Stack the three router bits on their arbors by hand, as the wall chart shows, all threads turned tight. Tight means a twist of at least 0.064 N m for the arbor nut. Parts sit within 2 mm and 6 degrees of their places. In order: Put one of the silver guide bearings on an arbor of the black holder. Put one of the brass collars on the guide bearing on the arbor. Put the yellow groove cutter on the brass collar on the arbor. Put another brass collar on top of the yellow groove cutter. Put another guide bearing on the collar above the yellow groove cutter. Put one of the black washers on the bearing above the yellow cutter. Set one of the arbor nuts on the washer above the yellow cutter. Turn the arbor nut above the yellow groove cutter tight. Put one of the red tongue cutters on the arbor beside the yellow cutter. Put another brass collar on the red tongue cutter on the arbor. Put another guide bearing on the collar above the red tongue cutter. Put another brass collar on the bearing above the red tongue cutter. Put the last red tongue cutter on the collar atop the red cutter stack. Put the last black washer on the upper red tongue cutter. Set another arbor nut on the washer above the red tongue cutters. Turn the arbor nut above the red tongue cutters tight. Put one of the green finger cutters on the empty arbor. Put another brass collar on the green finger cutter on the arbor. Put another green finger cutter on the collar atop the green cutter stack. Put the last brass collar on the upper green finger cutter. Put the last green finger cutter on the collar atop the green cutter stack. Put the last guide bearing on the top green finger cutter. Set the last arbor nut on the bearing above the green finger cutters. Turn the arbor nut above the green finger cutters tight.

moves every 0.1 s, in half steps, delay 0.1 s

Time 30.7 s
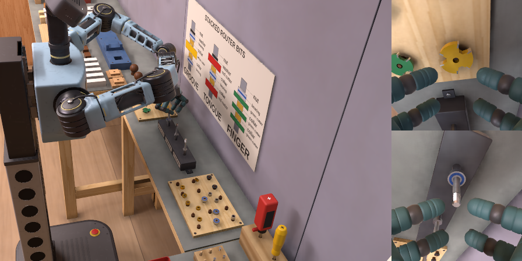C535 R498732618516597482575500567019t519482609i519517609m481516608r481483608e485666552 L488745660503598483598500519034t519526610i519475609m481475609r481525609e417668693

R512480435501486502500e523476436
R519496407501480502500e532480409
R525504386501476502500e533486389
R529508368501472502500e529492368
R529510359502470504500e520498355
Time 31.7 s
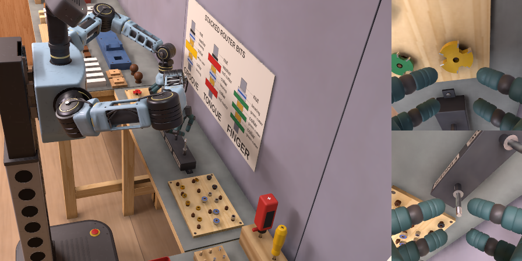C535 R508731572519598491546499589019t519482609i519517609m481517609r481483609e490663498 L488745660503598483598500519034t519526610i519475609m481475609r481525609e417668693

R525556370499472503500e455538382
R524570375499472503500e451542399
R523572383499474503500e447538410
R518566399499478503500e452538428
R515558416499482503500
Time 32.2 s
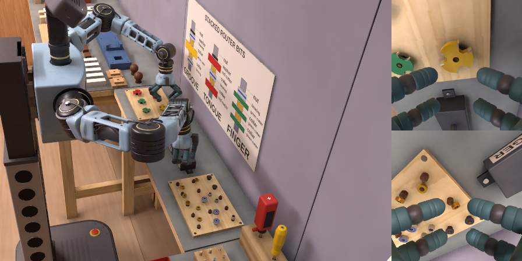C535 R514743545518598496526499597019t519482609i519517609m481517609r481483609e479672475 L488745660503598483598500519034t519526610i519475609m481475609r481525609e417669693

R510548441498488501500
R507540461498492501500
R502526481
R500512491500498500500
R499502498
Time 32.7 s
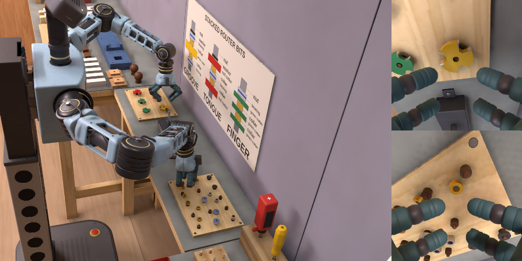C535 R516753535517599497518500598019t519482609i519517609m481517609r481483609e475676470 L488745660503598483598500519034t519526610i519475609m481475609r481525609e417669693

hold
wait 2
R498498501
R497498504
hold
hold
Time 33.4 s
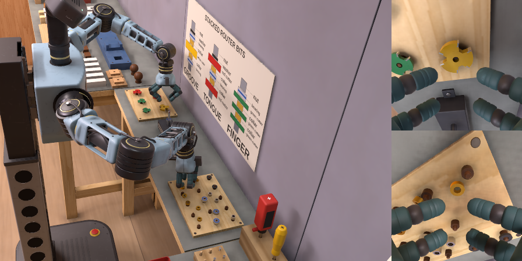C535 R516753535517598497518500598019t519482609i519517609m481517609r481483609e475676471 L488745660503598483598500519034t519526610i519475609m481475609r481525609e417669693

hold
hold
R500512500t500501499i500498499m500498499r500502499
R500524500t500505497i500492495m500492495r500508495
R497528499t500502499i500497498m500496498r500504498
R497524499t500506497i500491495m500491495r500509495
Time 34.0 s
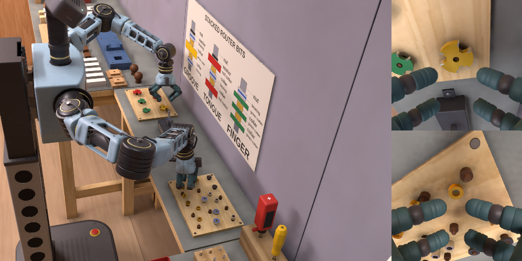C535 R516756535517599497518500598011t519485607i519513606m481512606r481487606e476676471 L488745660503598483598500519034t519526610i519475609m481475609r481525609e417669693

R497514499t500500501i500499501m500499501r500501501
Rt500499502i500503503m500503503r500497503
hold
Ri500504503
hold
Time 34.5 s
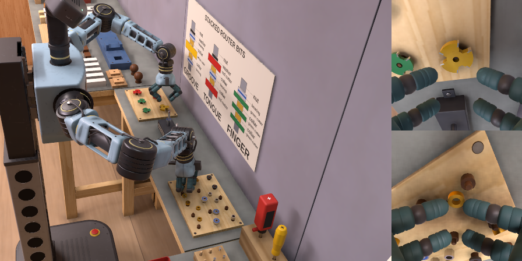C535 R516758535517598497518500598014t519485609i519515609m481514609r481486609e476677472 L488745660503598483598500519034t519526610i519475609m481475609r481525609e417669693

hold
Rt500505500i500495500m500495500r500504500
Ri500495500
Ri500495500r500505500
Rt500505500i500495500m500495500r500505500
Rt500499500i500500501m500495500r500504500
Rr500505501
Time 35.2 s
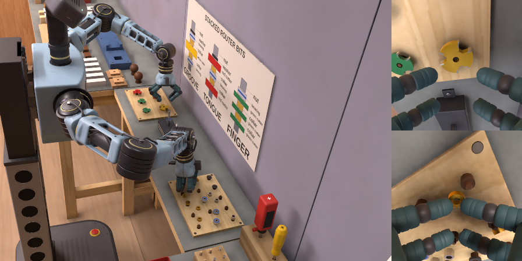C535 R516757535517599497518500598006t519489610i519511610m481508609r481492609e476677472 L488745660503598483598500519034t519526610i519475609m481475609r481525609e417669693

Rt500501499i500499499m500501500r500501500
Rt500503498i500496497m500499498r500502498
Rt500505497i500494496m500496496r500503496
Rt500506497i500493495m500494496r500505496
hold
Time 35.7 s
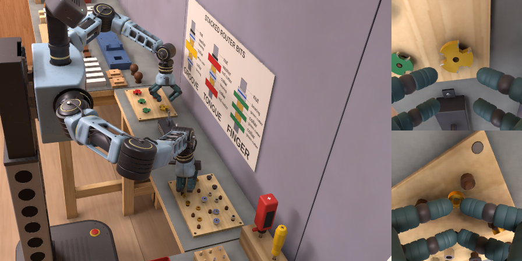C535 R516758535517599497518500598005t519489609i519511609m481506608r481494608e476677472 L488745660503598483598500519034t519526610i519475609m481475609r481525609e417669693

Rr500504497
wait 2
R498492501
R498480501
R497460508500498500500
R495444521500494500500
R489436553500486500500
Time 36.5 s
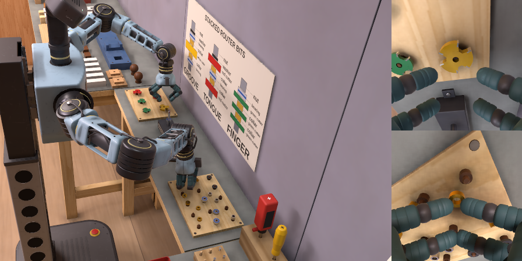C535 R516752536517599497517500599005t519489609i519511609m481506608r481494608e476676471 L488745659503598483598500519034t519526610i519475609m481475609r481525609e417669693

R484434582499478498500e537466546
R478430615499468498500e552456575
R475426634500462500500e557450592
R469430646501458502500e555456607
R467436654501456502500e550460618
